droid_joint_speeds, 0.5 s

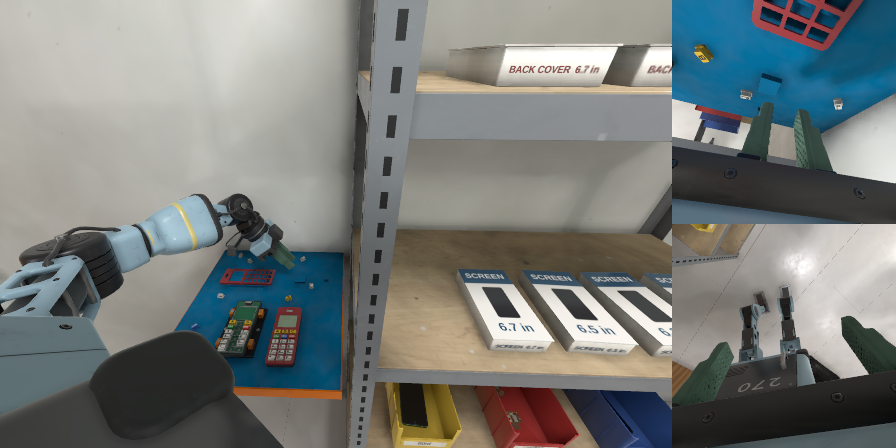R joints 121 31 -52 129 -52 115 -70, 263 -141 358, 0 0 -100, 0 -100 0, 110. L joints 66 72 -51 71 -70 62 -61, 532 533 58, 41 -41 -82, 72 70 1, 23. Torso joints 457. Base. Head 39 32. Camera 152 57 546, 66 54 -52, 63 -78 0

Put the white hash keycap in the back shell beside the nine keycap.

[0.00, 0.00, 0.00, 0.00, 0.00, 0.00, 0.01, 0.00, 0.15, -0.25, -0.14, -0.19, -0.64, -0.47, 1.17, 0.79, 0.000, 0.000, 0.000, 0.000, 0.00, 0.00]
